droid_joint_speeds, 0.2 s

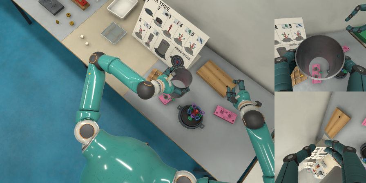R joints 116 102 -67 117 -88 51 33, 580 -260 275, 72 34 -61, -60 -14 -79, 24, tips 0 -21 145, 12 20 146, -12 21 147. L joints 115 50 -46 127 -119 91 -24, 491 -30 282, 69 -43 -58, -53 -85 -1, 95, tips 0 56 146, 12 -56 147, -12 -56 148. Torso joints 379. Base. Camera 67 -38 1236, 28 16 -95, 46 -89 -1

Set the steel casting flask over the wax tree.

[0.00, 0.00, 0.00, 0.00, 0.00, 0.00, 0.00, 0.81, 0.000, 0.000, 0.000, 0.000, 0.000, 0.000, 0.000, 0.000, 0.000, 0.29, -0.60, -0.16, -0.31, -0.06, -0.08, -0.04, 0.37, 0.000, 0.000, 0.000, 0.000, 0.000, 0.000, 0.000, 0.000, 0.000, 0.000, 0.000, 0.000, 0.00]
